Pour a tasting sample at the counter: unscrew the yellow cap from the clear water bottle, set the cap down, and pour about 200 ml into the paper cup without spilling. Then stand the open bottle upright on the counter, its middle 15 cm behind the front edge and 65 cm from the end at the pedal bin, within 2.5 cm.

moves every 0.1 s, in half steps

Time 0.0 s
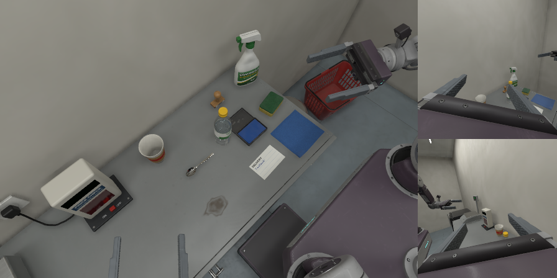C565 R562634356403507475475491596110e625572344 L466635263491507599595530507110e506580213

L502498500
R498502502502500498500 L503504506
R495504505501500496500 L503512514500502498500
R487508509502498489500 L505524528499504496500
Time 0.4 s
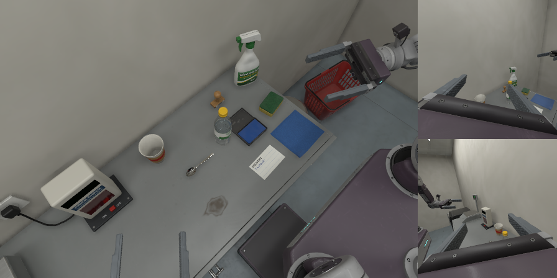C565 R562635356404510475474491596110e625572344 L466637265492507599596529506110e505581214

R478514512505498483500 L508536543499506496500
R467518517508498476500 L514550561499508494500
R457520522509498472500 L520560574499508492500
R452518525510500468500 L526566581498508490500
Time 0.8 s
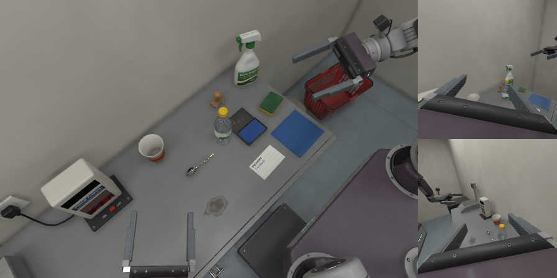C565 R554639360408528474470491595110e620569340 L469649278498508600597524500110e499586219

R448516524510502466500 L528566584498510490500
R443512521510504466500 L533564585496510491500
R439510520508506466500 L535564585496508491500
R438508516508508466500 L538564584496506491500
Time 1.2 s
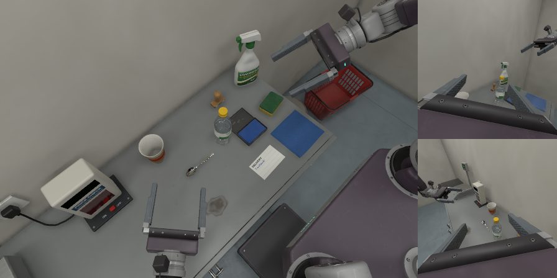C565 R541642364417552478470493595110e612566333 L476662297505509599598517493110e490594229

R439508510508510466500 L540564584496506491500
R440510503508512466500 L542562584496506489500
R443514499508512466500 L544564581494504489500
R446520496510514468500 L546566579494502491500
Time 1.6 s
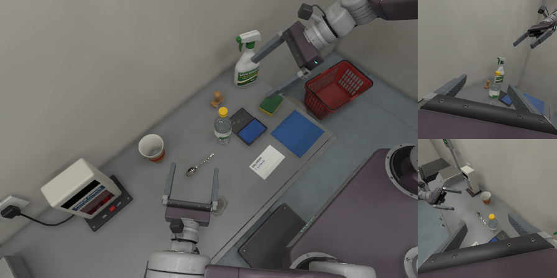C565 R528645365432572487476495597110e605565328 L484676315510511599599509489110e485604244

R448528494512514469500 L545566577494500491500
R452536493515514471500 L545568575492498491500
R456544492517512470500 L546570573491496494500
R458552492521510472500 L548572570491494494500
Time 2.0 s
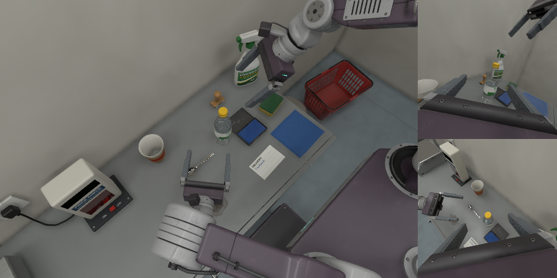C565 R517653364449586501483489598110e596566325 L493691331510515598599503490110e486616261

R460558493524508475500 L547572566491494496500
R464556495523506479500 L542568559493492497500
R472550493519502484500 L536558548494492499500
R482540493516500489500 L529544533494492499500
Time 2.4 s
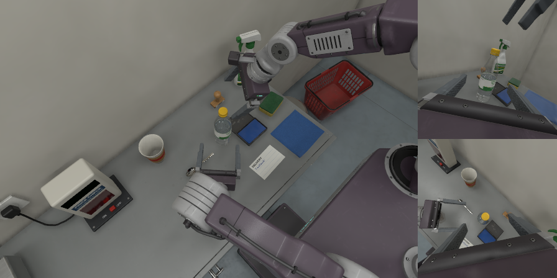C565 R509665363462591515483477596110e585572324 L501705342506520598600500494110e492627277

R489526496511500494500 L520530521496494501500
R495514497506500497500 L512516510
hold
hold
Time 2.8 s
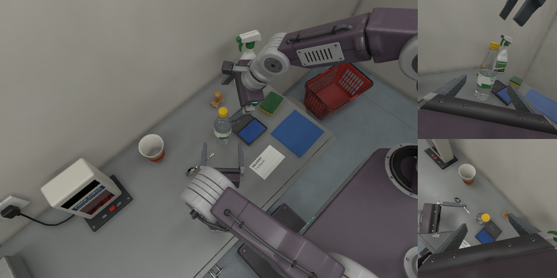C565 R508668362464591519483474595110e581574323 L503708344504521598600500496110e495631282

L502498500
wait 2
R506498499 L504496501
R508498499
hold
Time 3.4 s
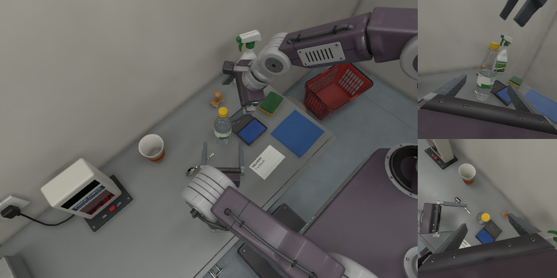C565 R508668362464591519483474595110e582573323 L504708345504521598600500496110e496630282

hold
hold
R500500500500502498500 L501500508
R500502500497504496494 L502504522
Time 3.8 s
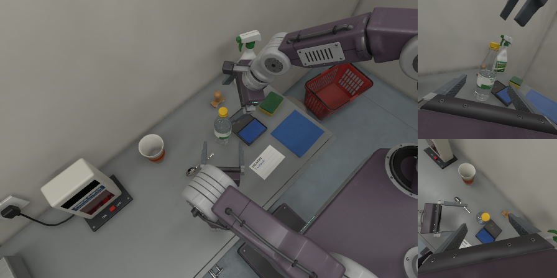C565 R508668362465592519483474595110e582574323 L504708346504521598600500496110e496630283

R498504500493510495500 L504508540
R498506500491514494486 L504512554
R496512503488518488500 L505514568
R494514503485520487490 L505514578
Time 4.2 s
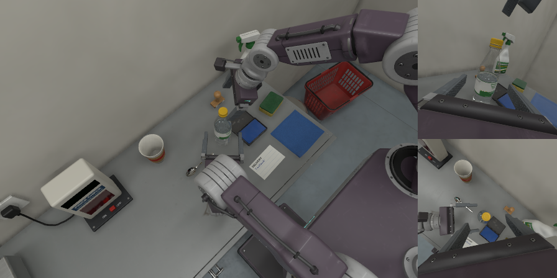C565 R507670363473595515493483598086e578577325 L504711359504520598600500496110e502633289

R493518503483522485500 L504514573
R493522503483524483490 L503512557498498500480
R492526501484526483500 L504508540
R494528501486524482490 L503504526500498500460
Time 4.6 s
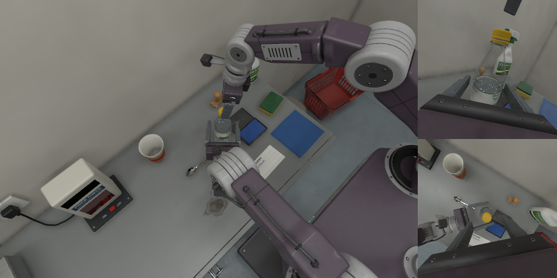C565 R505675364488599506509495599066e569588329 L505713370504521598600500496076e508636295

R496532501489520484500 L502500512500500500460
R498534500491516487494 L501498504500500500460
R500532500494512489500 L502498500500500500490
R500530500497508493496 L502498500500500500490
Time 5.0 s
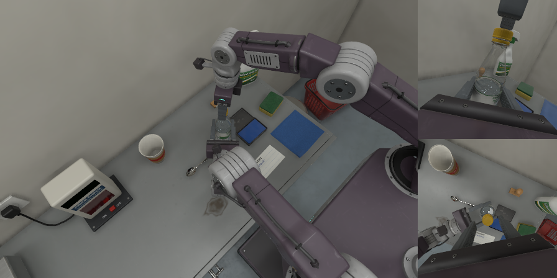C565 R504682364498600501520500598056e562602333 L505713371504521598600500496058e509637295

R502526500499504494500 L502498500500500500490
R502520498 L502498500500500500490
R502512498
R502502500498500500500
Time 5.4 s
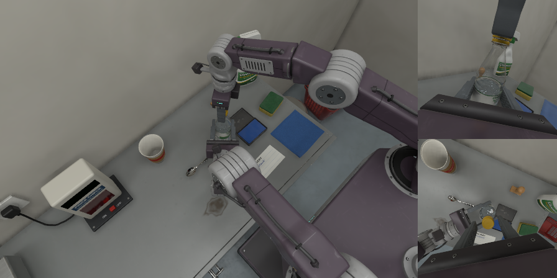C565 R504686364500600500521500598056e560608334 L505713371504521598600500496058e509637295

R504498499
R504498499500500500500
hold
hold
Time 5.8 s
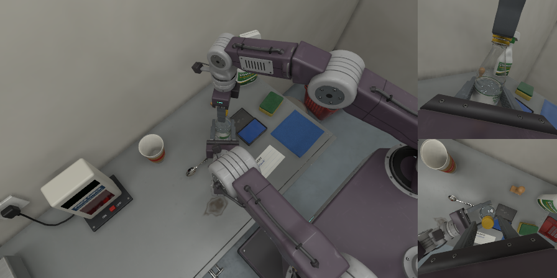C565 R504686364500600500521500598056e560608334 L505713371504521598600500496058e509637295

hold
hold
R502500500500500500460
R500500502500496500460
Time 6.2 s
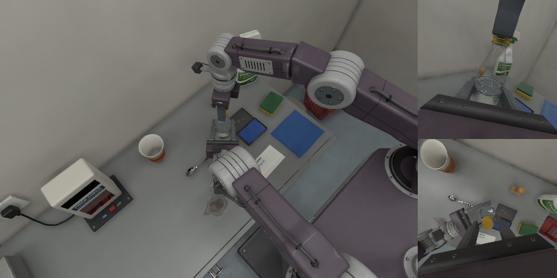C565 R504686364500600500521500598032e560609334 L505713371504521598600500496058e509637295

R500498500500472500460
R502496500500444502490
R502496498500416502490
R502496498500396500490
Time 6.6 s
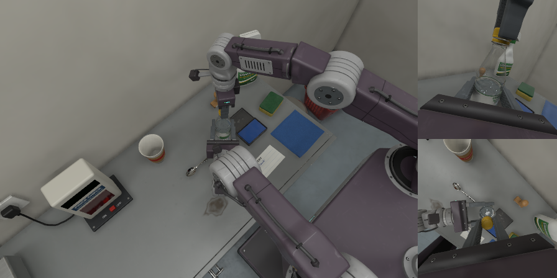C565 R504686364500600500476500597030e560609334 L504713372503521598600499497058e509636296

R502496498500386500500
R502496498500386500500
R502496498498388502500
R504496497498388500500
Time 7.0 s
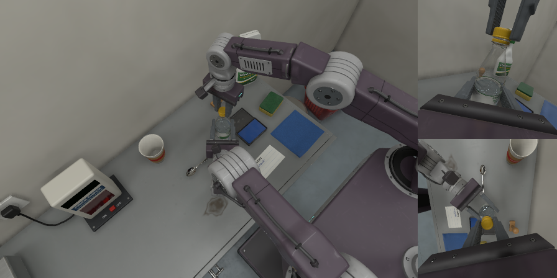C565 R504686365500600500412500547030e560609334 L504713371504521598600499496058e509637295

R504496497500388500500
R504496497500386500500
R504496497500386500500
R504496497500388500500
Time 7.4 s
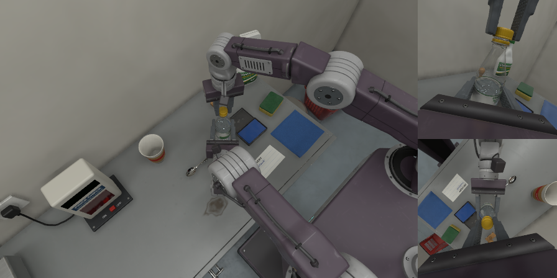C565 R504686364500600500406500467030e560609334 L504713371504521598600499496058e509637295

R504496497500388500500
R504496499500386500500
R504496499500386500500
R504496497500388500500
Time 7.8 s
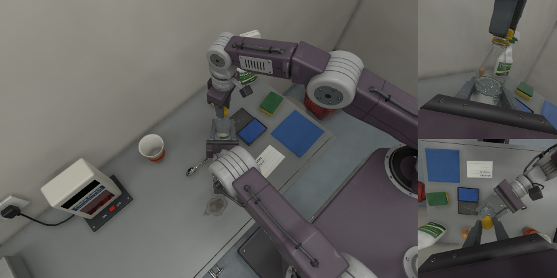C565 R504686365500600500460500408030e560609334 L505713372504521598600499496058e509637295

R502496498500388500500 L502498498
R502496498500388500500
R504496497500386500500
R504496499500386502500
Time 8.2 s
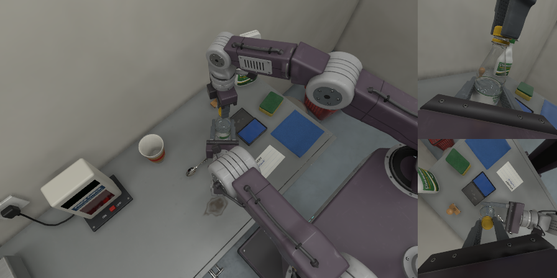C565 R504686364500600500541499409030e560610334 L504713371504521598600499496058e509636295

R504496499500388502500
R504496499502388500500
R502496498502386500500
R502496498500386500500
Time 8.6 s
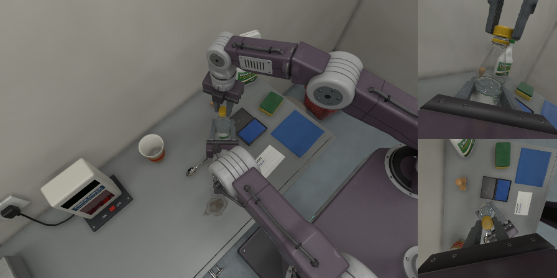C565 R504686364500600500595499468030e560609334 L504713372504521598600499496058e509637295

R502496500500388502500
R504496499500392502500
R504496499500418500500
R502494498500448500500
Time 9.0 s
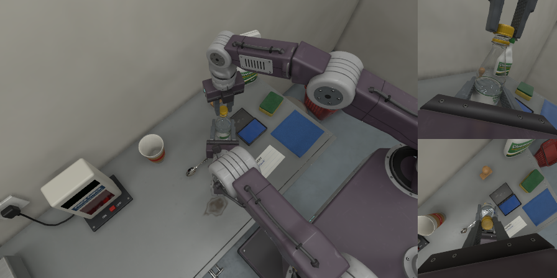C565 R504685365500600500594500534030e560610334 L505713371504521598600500496058e509637295

R502490498500474500500
R504488497
hold
R504496499
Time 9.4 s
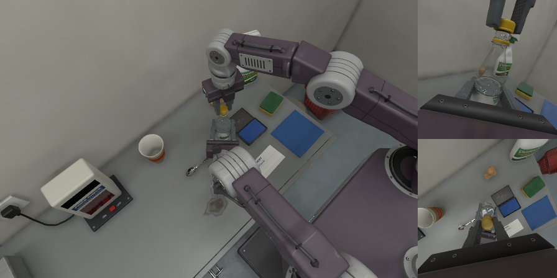C565 R504683364500600500591500541030e560609334 L505713371504521598600500496058e509637295

hold
hold
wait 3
R503498495
hold
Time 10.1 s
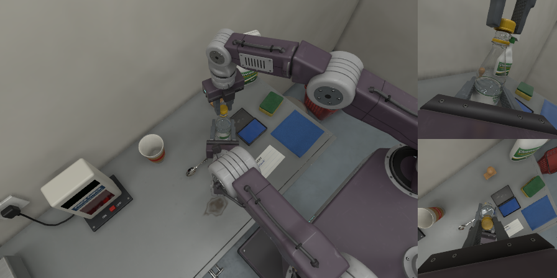C565 R504683364500600500591500541030e560609334 L505713371504521598600500496058e509637295

hold
R502498498
hold
hold
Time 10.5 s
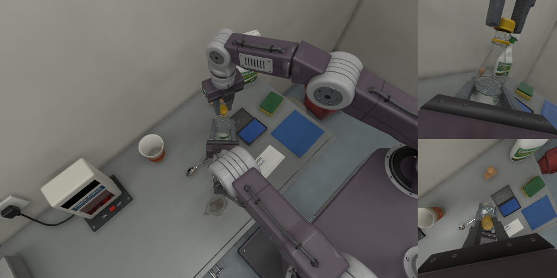C565 R504683364500600500591500541030e560610334 L505713371504521598600500496058e509637295

R509486496
R518476497
R544474494500498502500
R571480488
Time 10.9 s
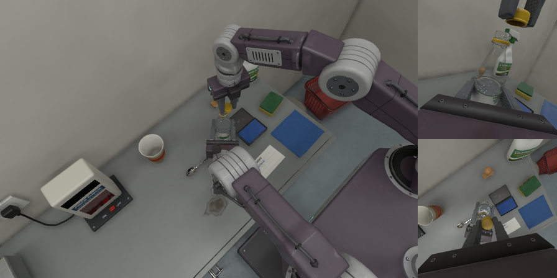C565 R509679364499600500591501541030e563601333 L504713371504521598600499496058e509637295

R595490484500498500500
R606504482500496498500 L502494498
R609524483499496496500 L502488498
R601540483499496496500 L502482500
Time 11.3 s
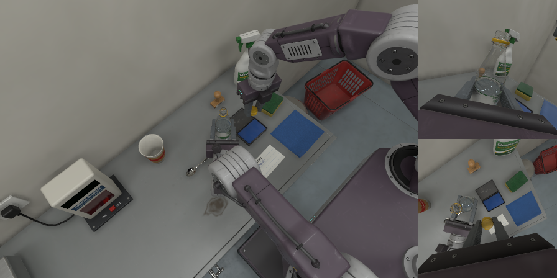C565 R530682361499600500590501544030e576582330 L505712371504521598600500496058e509636295

R585562486 L502478500
R567580489500498498500 L502474500
R543596492500496498500 L500474500
R524602496 L500480500
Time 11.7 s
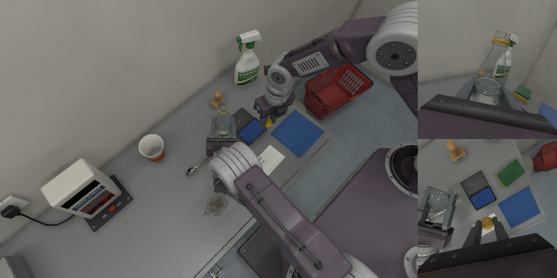C565 R542700359501600499589500546030e577582333 L505708371504521598600500496058e509631296

R514606497 L500486498
R509606496502498502500 L502490498
R506604497
R504600497
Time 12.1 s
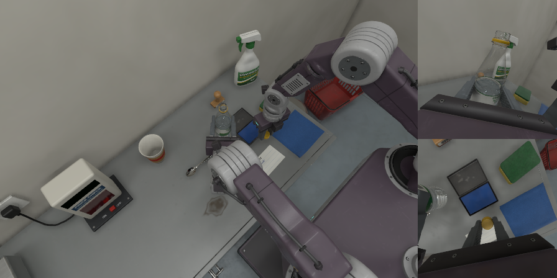C565 R544723359501600500588499547030e569597340 L505707371504521598600500496058e509630296

R502584498
R502566498
R502544498
R502528498
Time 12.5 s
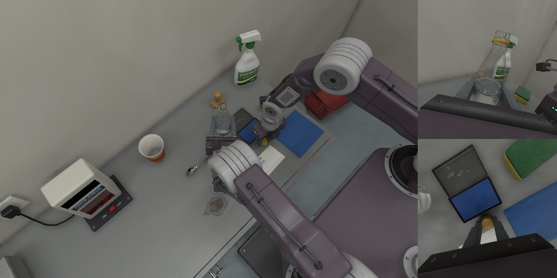C565 R544736359500600500588500547030e565609343 L505707372504521598600500496058e509630296

R502512498
hold
hold
hold
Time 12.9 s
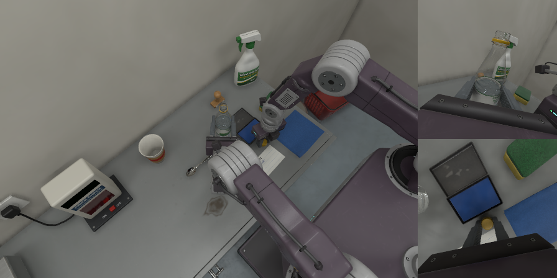C565 R544737358500600500588500547030e565610343 L505707371504521598600500496058e509630296

hold
R500498500
L501496496
R500498500
hold
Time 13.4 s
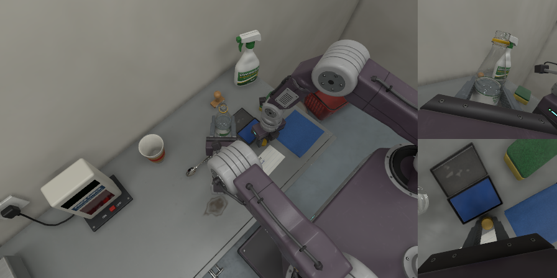C565 R544737359500600500588500547030e565610343 L504707371504521598600500496058e509630295

hold
hold
R502498498500500500515
hold
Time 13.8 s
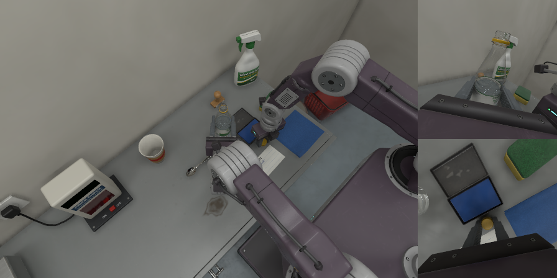C565 R544737359500600500588500547030e565610343 L504707371504521598600500496058e509630295

hold
hold
R502494500 L499496496
R502484500500500502500 L495494495501500496500
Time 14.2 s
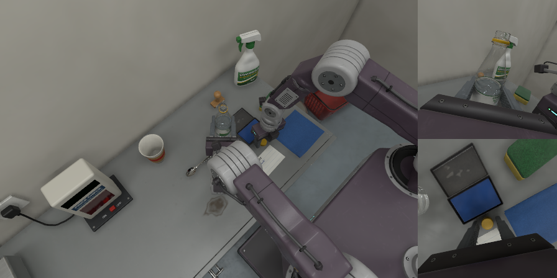C565 R544737359500600500588500547045e565610343 L504707371504521598600500496058e509630295

R504466501503502504500 L488490490500500488500
R505446507505504505500 L481486485501500482500
R513432516508508509500 L474484479500498478500
R522424530511516514500 L467482476501498471500
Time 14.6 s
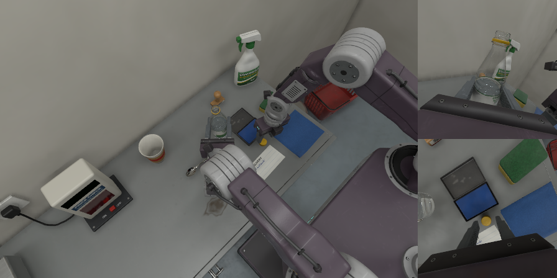C565 R545727361496600504590502544045e569600342 L500705369506520598599487497058e505628292

R531428543514522518500 L462482473500500465500
R536442552516526519500 L458484473501500463500
R539456556516528519500 L458488473499500464500
R539466556516528519500 L461490475499498464500
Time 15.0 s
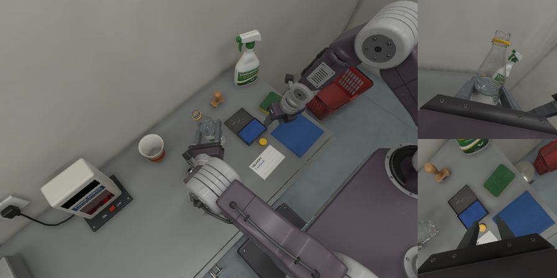C565 R552714371484597516595511528045e579588343 L492702363512518598592461496058e497628285

R541474557516528519500 L461492475499498464500
R544480559517528517500 L461494475499498464500
R540484551517526515500 L462494473499500464500
R535488544514522512500 L462494473499500464500
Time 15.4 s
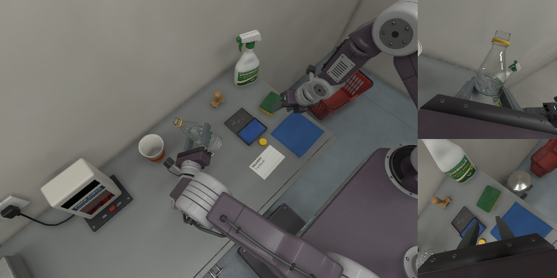C565 R559710383476592531597522510045e587586347 L483701358516515598578438497058e492631278

R526492532512516510500 L463496475499500464500
R518496521507510507500 L463498477498500466500
R510498512505506503500 L465500478498500468500
R505498505 L472500481499498472500
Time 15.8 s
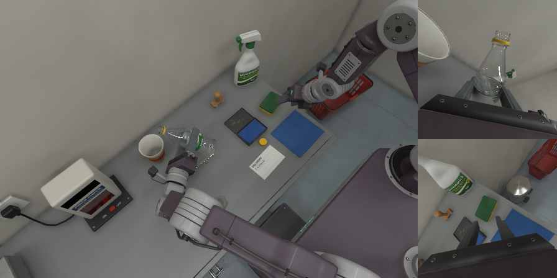C565 R563709388474588538596527504045e589586350 L475701353520512597560420498058e489637272

L479498486498498478500
L488498490499500486500
L495496493500500492500
L499498496
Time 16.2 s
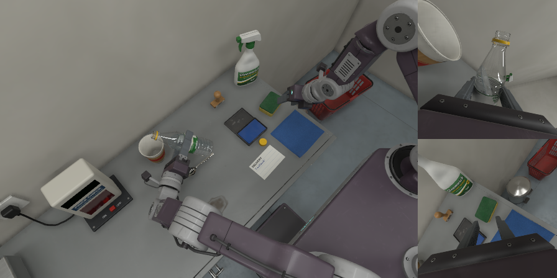C565 R563709388474588539596527503045e589586350 L472701351521510597550414498058e488641269

hold
L502496500
hold
hold
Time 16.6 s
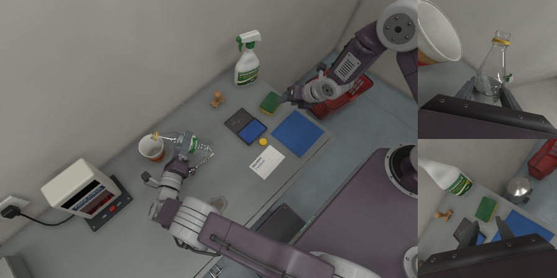C565 R563709388474588539596527503045e589586350 L471701351521510597550413498058e488641269

L502496498500502498500
L502498498
L502498500499500494500
L502500500500498488500
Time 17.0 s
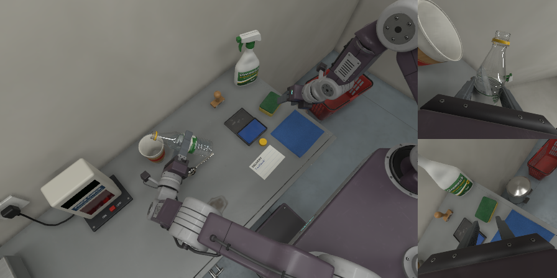C565 R563709388474588539596527503045e589586350 L471702351522510597548412498058e488641269

L502504498501500484500
L504506497500500478500
L502506498499500472500
L504506499498498470500
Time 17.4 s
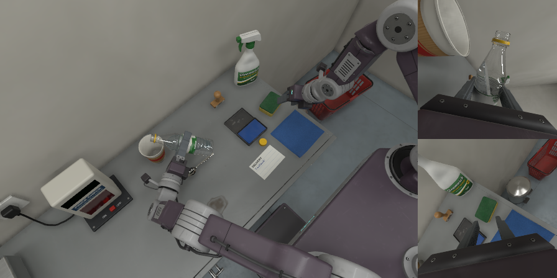C565 R563709388474588539596527503045e589586350 L471703351523507597534406499058e489646268

L504504499499498472500
L504500499499500474500
L504492497500500478500
L502486498501500482500
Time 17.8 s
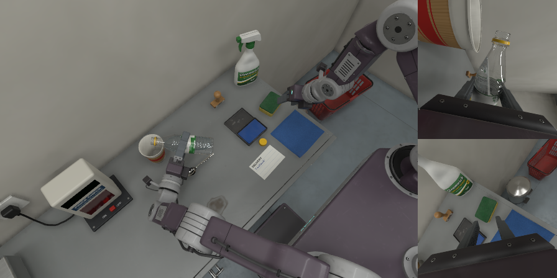C565 R563709388474588539596527503045e589586350 L472704351524503597515401500058e490650268

L502486498499500484500
L504488499499500486500
L502488500499500486500
L502488500500500490500
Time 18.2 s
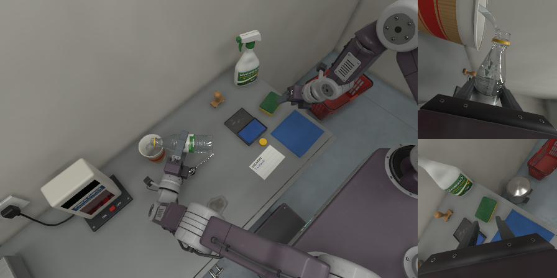C565 R563709388474588539596527503045e589586350 L472702351524501597504400500058e490650268

L502492498501500494500
L502494498
L502494498500500498500
L502494500499500496500
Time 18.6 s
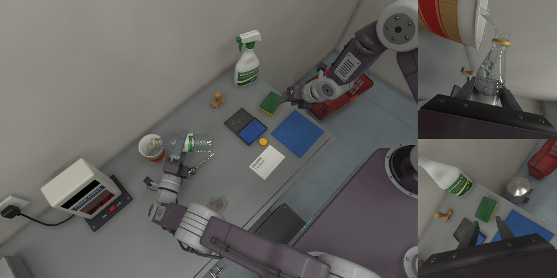C565 R563709388474588539596527503045e589586350 L471701351524500597500400500058e490650268

L502494500
L504494499502500498500
L502494498502500498500
L502494498499500496500
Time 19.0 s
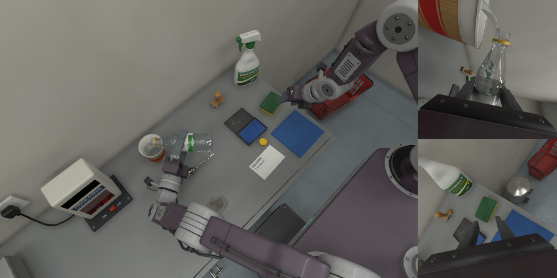C565 R563709388474588539596527503045e589586350 L471700351524499597498400500058e490650268

L502492498499500496500
hold
L502494500500500498500
L502494500499500496500
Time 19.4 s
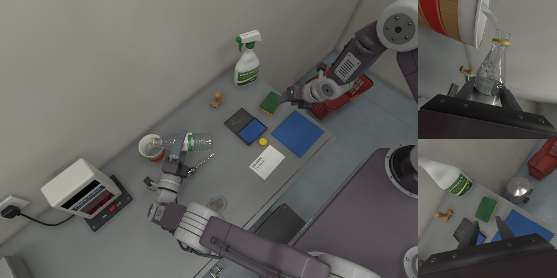C565 R563709388474588539596527503045e589586350 L471700351524499597496400500058e489649268

hold
L502494498502500498500
L502494498501500496500
L502494498
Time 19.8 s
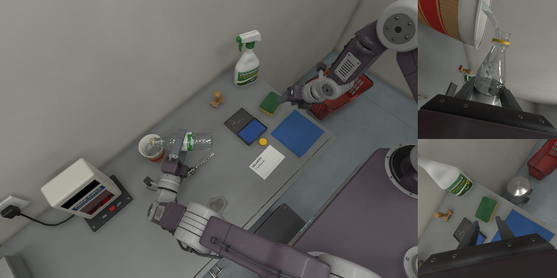C565 R563709388474588539596527503045e589586350 L471699351524498597493400500058e489649268

L502494500500500498500
hold
hold
hold
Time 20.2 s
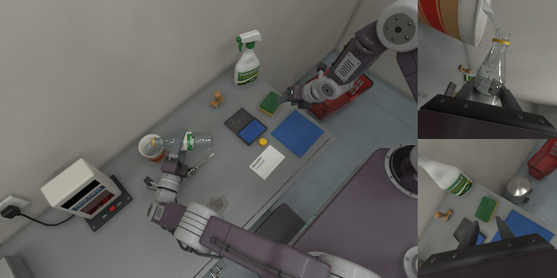C565 R563709388474588539596527503045e589586350 L471698351524498597492400500058e489649268

hold
hold
hold
hold
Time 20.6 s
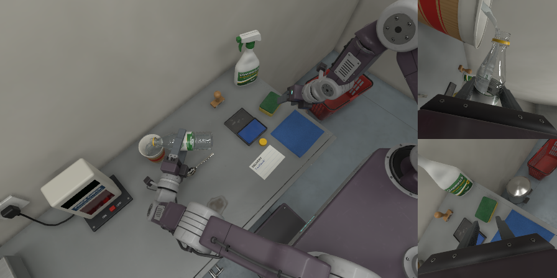C565 R563709388474588539596527503045e589586350 L471698351524498597492400500058e489649268

hold
hold
hold
hold
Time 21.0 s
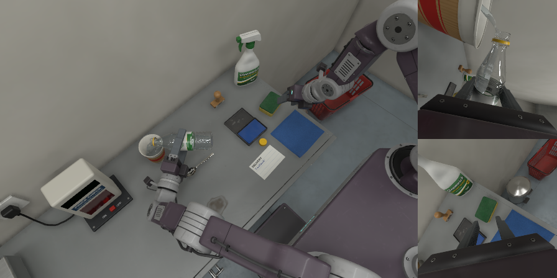C565 R563709388474588539596527503045e589586350 L471698351524498597492400500058e489649268

hold
hold
hold
L504500497500500502500
